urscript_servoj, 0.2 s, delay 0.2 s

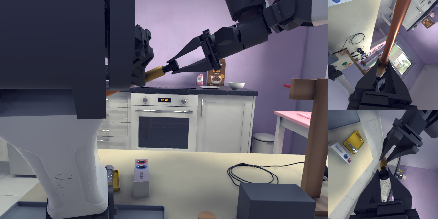R joints 54 13 83 18 72 72, 294 180 291, 25 88 -39, -5 42 91, 23. L joints -15 -40 122 51 37 -91, 319 256 259, 64 -66 -41, 65 17 74, 21. Camera -198 197 288, 98 0 -19, 1 -100 3
servoj([0.9408, 0.2246, 1.4537, 0.3209, 1.2483, 1.2620]) # right
rq_move(177) # right
servoj([-0.2628, -0.7030, 2.1272, 0.8887, 0.6463, -1.5813]) # left
rq_move(183) # left

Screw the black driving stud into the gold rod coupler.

servoj([0.9408, 0.1764, 1.6006, 0.2184, 1.2489, 1.8809]) # right
rq_move(211) # right
servoj([-0.2605, -0.7030, 2.1272, 0.8904, 0.6472, -1.5942]) # left
rq_move(217) # left
